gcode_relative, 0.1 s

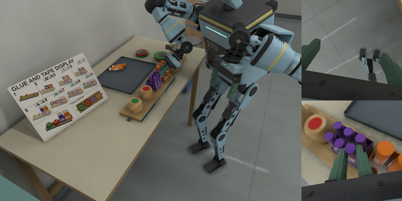R 419 -124 114, 75 -14 -64, -18 -98 0, 17. L 395 341 286, 20 1 -98, -12 -99 -3, 110. Base. Camera 979 865 833, -34 -69 -64, -89 46 -3

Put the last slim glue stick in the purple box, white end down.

T1 G91 G1 X-0.1 Y0.0 Z-2.0 A0.0 B0.0 C0.0 S13.6
